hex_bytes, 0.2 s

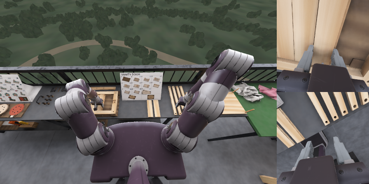R 349 713 301, 0 100 1, 95 0 -31, 53. L -392 871 380, -8 100 0, 100 8 1, 47. Base. Camera 908, 0 85 53, 100 0 0

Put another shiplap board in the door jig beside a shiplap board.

8008008008008008006F0800800800800800800648800800800
